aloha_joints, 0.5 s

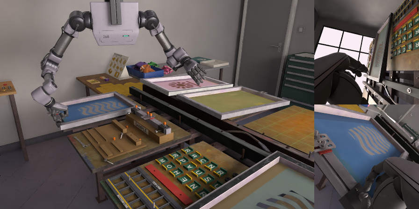R joints -19 37 105 67 -101 -117, 212 -375 38, 1 0 -100, -61 79 0, 4, tips 16 33 109, 22 60 110, 5 44 74, -11 40 66, -27 37 59. L joints -24 35 132 -11 -51 4, 427 414 282, 42 53 -74, -90 36 -26, 96, tips 15 12 123, 26 -105 124, 5 -106 125, -16 -106 122, -40 -102 103. Torso joints 707. Base. Camera 1662 -146 668, -90 23 -36, 25 97 0
[-0.416, 0.609, 2.307, -0.185, -0.898, 0.064, 1.00, 0.015, 0.012, 0.123, 0.026, -0.105, 0.124, 0.005, -0.106, 0.125, -0.016, -0.106, 0.122, -0.040, -0.102, 0.103, -0.333, 0.638, 1.835, 1.171, -1.757, -2.049, 0.04, 0.016, 0.033, 0.109, 0.022, 0.060, 0.110, 0.005, 0.044, 0.074, -0.011, 0.040, 0.066, -0.027, 0.037, 0.059, 0.707, 0.000, 0.000, 0.000]

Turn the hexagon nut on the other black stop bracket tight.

[-0.417, 0.613, 2.306, -0.184, -0.898, 0.068, 1.00, 0.015, 0.012, 0.123, 0.026, -0.105, 0.124, 0.005, -0.106, 0.125, -0.016, -0.106, 0.122, -0.040, -0.102, 0.103, -0.356, 0.672, 1.836, 1.222, -1.684, -1.980, 0.00, 0.016, 0.038, 0.109, 0.022, 0.054, 0.110, 0.005, 0.044, 0.074, -0.011, 0.040, 0.066, -0.027, 0.038, 0.059, 0.707, 0.000, 0.000, 0.000]
